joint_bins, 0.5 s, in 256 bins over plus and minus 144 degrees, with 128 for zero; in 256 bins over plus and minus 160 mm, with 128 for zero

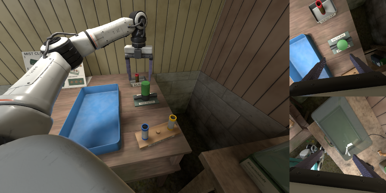R joints 2 127 23 101 -48 104 -157, 332 -385 1183, 0 0 -100, 0 -100 0, 128. L joints 107 47 -90 69 -83 106 -126, 537 362 1058, 0 0 -100, 51 -86 0, 100. Torso joints 340. Base. Head 35 38. Camera 141 50 1322, 64 45 -62, 57 -82 0

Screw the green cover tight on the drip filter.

done
